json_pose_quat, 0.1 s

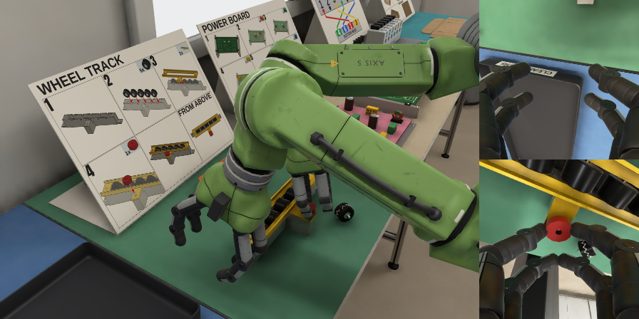R 483 -42 66, -25 -5 -97, 19 -98 0, 21, tips 18 -18 146, 18 19 146, -18 5 142, -18 -7 143. L 599 165 108, 36 -2 -93, -91 23 -36, 60, tips 18 38 146, 18 -38 147, -18 -38 146, -18 38 146. Base. Camera 407 569 528, 29 -80 -52, -94 -34 0
{"right": {"position": [0.483, -0.042, 0.066], "rotation": [0.014, 0.987, 0.096, -0.130], "gripper": 0.021, "thumb": [0.018, -0.018, 0.146], "index": [0.018, 0.019, 0.146], "middle": [-0.018, 0.005, 0.142], "ring": [-0.018, -0.007, 0.143]}, "left": {"position": [0.599, 0.165, 0.108], "rotation": [0.136, -0.609, 0.771, -0.123], "gripper": 0.060, "thumb": [0.018, 0.038, 0.146], "index": [0.018, -0.038, 0.147], "middle": [-0.018, -0.038, 0.146], "ring": [-0.018, 0.038, 0.146]}, "base": [0.000, 0.000, 0.000]}

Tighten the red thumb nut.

{"right": {"position": [0.484, -0.035, 0.066], "rotation": [-0.020, 0.978, -0.162, -0.130], "gripper": 0.006, "thumb": [0.018, -0.006, 0.142], "index": [0.018, 0.003, 0.140], "middle": [-0.018, -0.001, 0.140], "ring": [-0.018, -0.002, 0.141]}, "left": {"gripper": 0.061, "index": [0.018, -0.039, 0.147], "middle": [-0.018, -0.039, 0.146], "ring": [-0.018, 0.039, 0.146]}}
